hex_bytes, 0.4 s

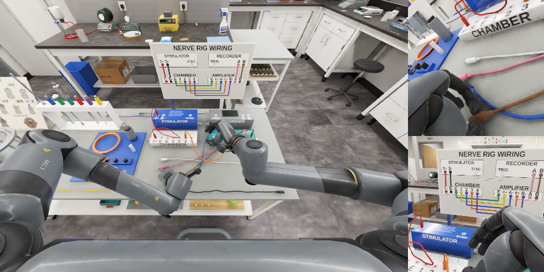R 19 453 357, -61 75 27, 9 -28 96, 27, tips 17 25 124, 25 69 125, 6 69 124, -13 40 66. L -147 664 243, 0 100 -1, 73 0 -68, 0, tips 18 -35 106, 25 -57 108, 6 -45 63, -14 -43 56. Base. Head 0 52. Camera 663, 0 79 62, 100 0 0

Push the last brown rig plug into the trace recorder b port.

800800800800800800B6280080080080080080080080080080080080087680559D764854874FFF80B7B57E67F383C7D5800800800800800800800800800800800
